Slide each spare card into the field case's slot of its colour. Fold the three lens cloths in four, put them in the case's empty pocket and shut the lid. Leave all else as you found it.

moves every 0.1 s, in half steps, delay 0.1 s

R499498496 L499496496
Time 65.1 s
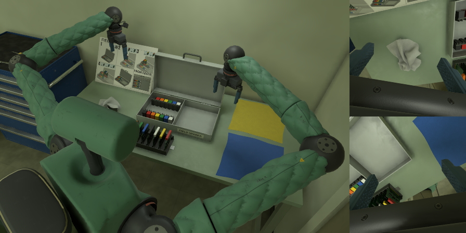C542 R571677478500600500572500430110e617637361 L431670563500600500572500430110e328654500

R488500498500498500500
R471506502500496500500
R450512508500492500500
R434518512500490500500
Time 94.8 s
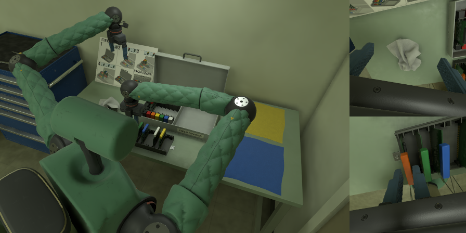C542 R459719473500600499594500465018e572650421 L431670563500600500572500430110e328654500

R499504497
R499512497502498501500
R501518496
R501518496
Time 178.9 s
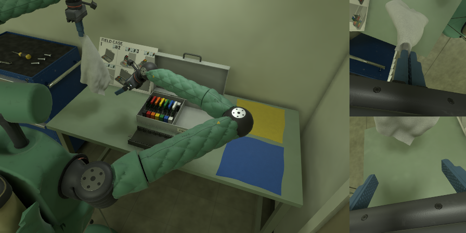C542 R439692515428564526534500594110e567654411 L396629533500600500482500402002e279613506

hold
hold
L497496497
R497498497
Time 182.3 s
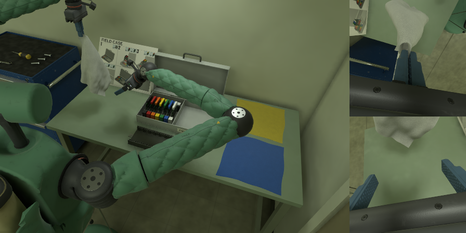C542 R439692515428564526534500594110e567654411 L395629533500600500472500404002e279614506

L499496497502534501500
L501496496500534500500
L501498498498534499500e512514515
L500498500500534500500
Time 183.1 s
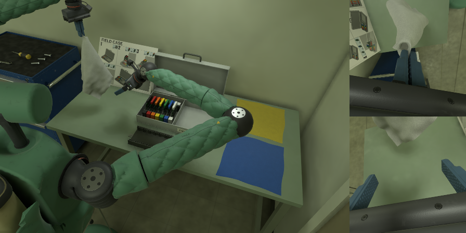C542 R439692515428564526534500594110e567654411 L396629533500600500430501428002e279615506

L499496497500536500500
L499496497500534500500
L499498497500534500500e512512513
L501498498500534500500
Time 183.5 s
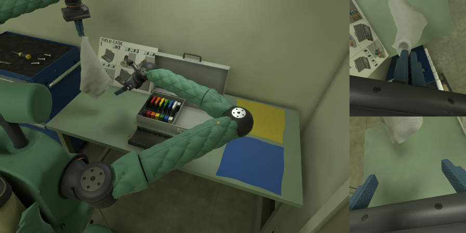C542 R439692515428564526534500594110e567654411 L396629533500600500415500447002e279613505

L499498497500536500500
L499498497500534500500e509500503
L499498497500534500500e505486493
L499494496500534500500
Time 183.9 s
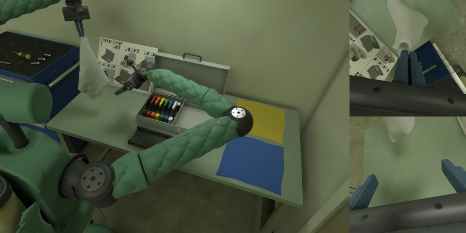C542 R439692515428564526534500594110e567654411 L396629534500600500405500470002e279614506

L499496496500534500500
L501498498500534500500e510512512
L500498500501534498500
L499496497501536498500
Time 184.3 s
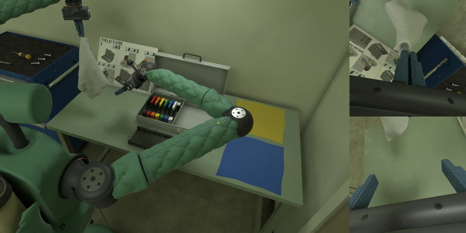C542 R439692515428564526534500594110e567654411 L396629533500600500400500494002e279614506

L497498497500536500500e509502505
L499498497500534500500e508484495
L499496496500534500500
L499496496500534500500
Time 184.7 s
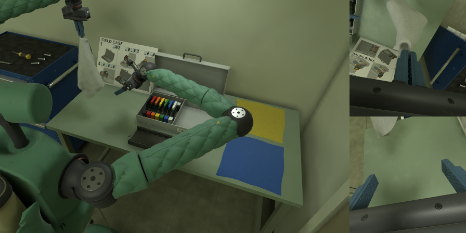C542 R439692515428564526534500594110e567654411 L396629533501600500402501519002e279613505

L498498499500534500500e512514515
L500498500500530500500
L499496497500526500500
L499496496500522500500
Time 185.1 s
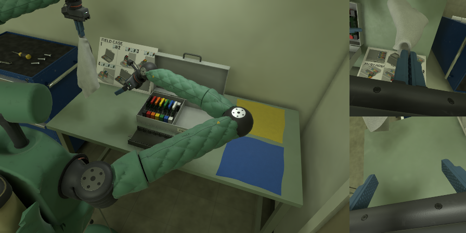C542 R439692515428564526534500594110e567654411 L396629534500600500409500541002e279614506

L499496497500516500500
L499498497500508500500
hold
hold
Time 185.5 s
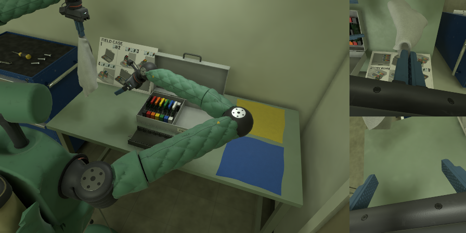C542 R439692515428564526534500594110e567654411 L396629533500600499413500550002e279615507

hold
hold
hold
hold
hold
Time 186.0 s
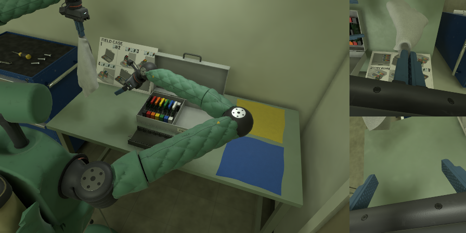C542 R439692515428564526534500594110e567654411 L396629533500600500413500550002e279615507

hold
hold
hold
hold
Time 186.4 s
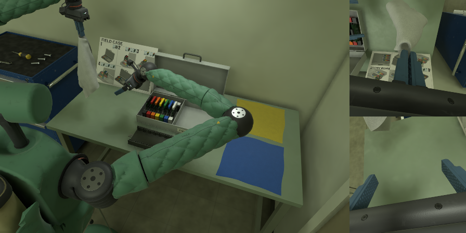C542 R439692515428564526534500594110e567654411 L396629533500600500413500549002e279615507

hold
R499496497502500501460 L499498497500494500500
R496496499502500501460 L499498497500484500500e506496500
R496494499500500500460 L499496497500474500500
R494494498500500500460 L499496497502468501500
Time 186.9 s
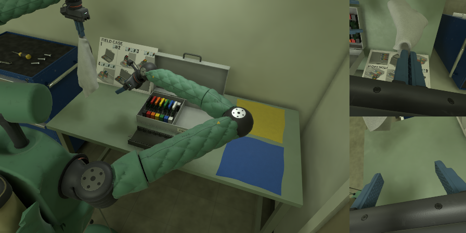C542 R439692515428564526534500594078e567654411 L396629533500600500410500543002e279615506

R494492498500500500469 L499498497500464500500
R494494498 L499498497500462500500e507490498
R494494498 L499496497500460500500
R494494498502500501500 L499496496500460500500
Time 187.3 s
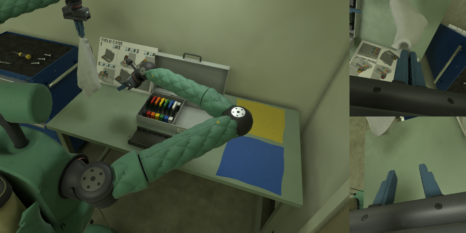C542 R438691515428564526534500594039e567654411 L396629534500600500402500519002e279613505

R495494496 L499498497500460500500
R494494498 L499498497500460500500e508490496
R492494497499500502500 L499496497502460501500
R492494497 L499496497502460501500
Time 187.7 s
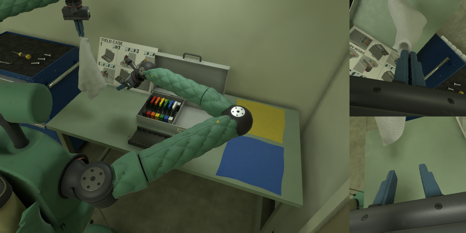C542 R437690515427564526534500594039e567653412 L396629533500600500400500490002e278610503

R494492498 L499498497500460500500
R494492498 L499496497500462500500e508490496
R494494498 L499496497500460500500
R494494498502500501500 L499496497500460500500
